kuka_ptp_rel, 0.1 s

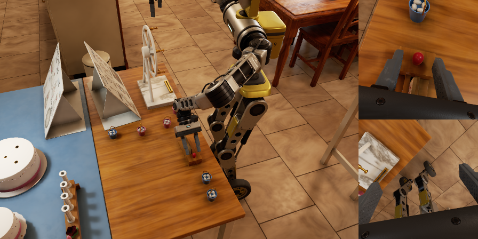R joints 136 59 -121 96 -67 98 -125, 424 -335 369, 0 0 -100, -39 -92 0, 110. L joints 86 47 -132 103 -118 97 -11, 342 405 60, -15 75 -64, 98 20 0, 42. Torso joints 465. Base. Camera 527 1218 1069, -11 -70 -70, -99 14 1

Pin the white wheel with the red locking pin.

R: PTP_REL {A1 0.06, A2 -0.08, A3 0.04, A4 -0.16, A5 0.08, A6 0.12, A7 -0.06}
L: PTP_REL {A1 0.12, A2 0.14, A3 -0.65, A4 -0.42, A5 -0.17, A6 -0.75, A7 -0.25}
SET_torso({t1 -1.1})
